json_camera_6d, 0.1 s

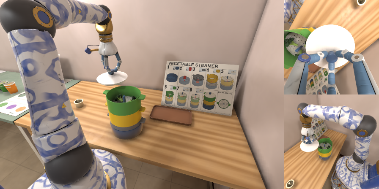R -162 -127 716, 1 81 59, 12 -59 80, 25, tips 0 -20 145, 18 10 145, -18 10 145. Base. Camera 540, -3 -86 -51
{"arm": {"position": [-0.162, -0.127, 0.716], "rotation": [-0.993, -0.059, 0.103, 0.118, -0.586, 0.802], "gripper": 0.025, "thumb": [0.000, -0.020, 0.145], "index": [0.018, 0.010, 0.145], "middle": [-0.018, 0.010, 0.145]}, "base": [0.000, 0.000, 0.000]}

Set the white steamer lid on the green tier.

{"arm": {"position": [-0.136, -0.113, 0.671], "rotation": [-0.993, -0.055, 0.106, 0.118, -0.579, 0.807], "gripper": 0.010, "thumb": [0.000, -0.005, 0.137], "index": [-0.002, -0.001, 0.134], "middle": [0.002, 0.000, 0.133]}, "base": [0.000, 0.000, 0.000]}
